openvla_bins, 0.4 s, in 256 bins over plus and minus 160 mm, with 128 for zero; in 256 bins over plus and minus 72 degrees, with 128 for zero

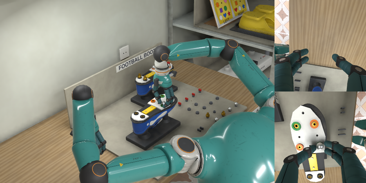R 113 48 1707, 5 86 50, 70 33 -64, 20, tips 0 -19 145, 12 18 146, -12 18 146. L -172 214 1441, 6 86 51, -81 -25 52, 62, tips 0 40 145, 12 -39 146, -12 -39 147. Base. Camera 1076, -5 -86 -50

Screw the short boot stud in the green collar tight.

128 129 128 124 58 87 41 128 128 128 128 128 128 128 128 128 128 128 128 128 128 128 127 128 128 128 128 128 128 128 128 128 128 128 128
